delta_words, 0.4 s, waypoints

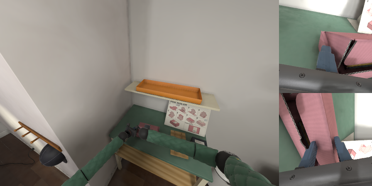R 84 785 631, 23 68 70, 21 -74 64, 41. L -31 824 694, 55 33 77, 82 0 -58, 0. Base. Camera 909, 0 50 86, 100 0 0

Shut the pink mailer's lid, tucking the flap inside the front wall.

R left 7 down 18 near 22 tipnear 3 tipleft 1 open 14 L left 7 up 6 near 2 tipnear 3 ccw 2 tipleft 2 open 30 B500500500
